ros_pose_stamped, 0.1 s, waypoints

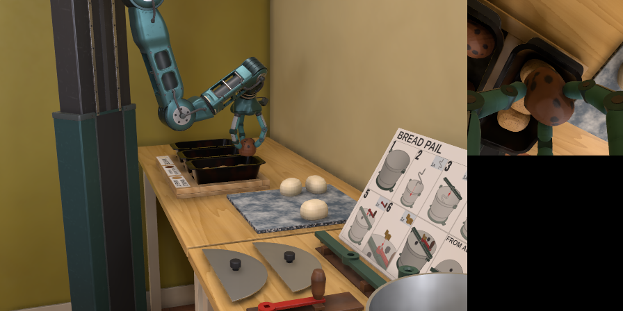R 210 313 142, 0 0 -100, 75 -66 0, 49, tips 0 -33 152, 29 16 152, -29 17 152. Base. Camera 1064 -1164 529, -51 83 -24, 86 52 -1
pose: {position: {x: 0.2097, y: 0.3125, z: 0.1416}, orientation: {x: 0.911, y: 0.413, z: 0.000, w: 0.002}}
gripper: {position: 0.0494}
thumb: {thumb_x: 0.0000, thumb_y: -0.0327, thumb_z: 0.1522}
index: {index_x: 0.0285, index_y: 0.0165, index_z: 0.1522}
middle: {middle_x: -0.0290, middle_y: 0.0167, middle_z: 0.1520}
base: {forward: 0.0000, left: 0.0000, turn_left: 0.000}

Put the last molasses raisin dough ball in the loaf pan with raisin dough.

pose: {position: {x: 0.1448, y: 0.3304, z: 0.1429}, orientation: {x: 0.859, y: 0.512, z: -0.001, w: -0.003}}
gripper: {position: 0.0348}
thumb: {thumb_x: 0.0000, thumb_y: -0.0313, thumb_z: 0.1522}
index: {index_x: 0.0250, index_y: 0.0148, index_z: 0.1512}
middle: {middle_x: -0.0271, middle_y: 0.0154, middle_z: 0.1518}
base: {forward: 0.0002, left: 0.0000, turn_left: 0.000}
